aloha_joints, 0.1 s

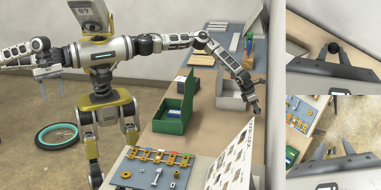R joints 122 70 -90 128 -78 94 -131, 366 -251 384, 34 6 -94, 17 -98 0, 55. L joints 75 89 -115 63 -95 39 -123, 287 745 61, 12 39 -91, 95 -31 -1, 34. Torso joints 472. Base. Camera 1646 -217 989, -86 22 -46, 28 96 -6
[1.317, 1.558, -2.014, 1.108, -1.654, 0.678, -2.141, 0.31, 2.129, 1.228, -1.568, 2.230, -1.355, 1.636, -2.290, 0.50, 0.472, 0.000, 0.000, 0.000]

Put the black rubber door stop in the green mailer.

[1.414, 1.681, -1.878, 1.285, -1.804, 0.874, -2.125, 0.29, 2.072, 1.276, -1.661, 2.313, -1.464, 1.531, -2.271, 0.50, 0.472, 0.000, 0.000, 0.000]
